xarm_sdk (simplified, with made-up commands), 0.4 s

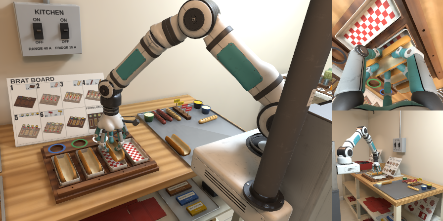R 536 316 87, -1 -1 -100, 1 100 -1, 50, tips 0 -34 146, 28 -9 145, 19 26 146, -19 26 146, -29 -10 145. Base. Camera -286 631 688, 74 -51 -44, -53 -84 9
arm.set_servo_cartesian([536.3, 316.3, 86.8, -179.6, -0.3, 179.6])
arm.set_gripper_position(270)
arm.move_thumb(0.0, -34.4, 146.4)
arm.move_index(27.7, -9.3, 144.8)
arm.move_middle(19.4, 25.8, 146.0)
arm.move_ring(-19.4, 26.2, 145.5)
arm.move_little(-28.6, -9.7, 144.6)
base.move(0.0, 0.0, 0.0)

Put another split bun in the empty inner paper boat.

arm.set_servo_cartesian([536.7, 320.2, 83.5, -180.0, -0.1, 179.9])
arm.set_gripper_position(192)
arm.move_thumb(0.0, -31.2, 145.3)
arm.move_index(27.4, -9.3, 144.7)
arm.move_middle(18.7, 23.4, 145.1)
arm.move_ring(-19.2, 24.1, 144.6)
arm.move_little(-28.3, -9.7, 144.5)
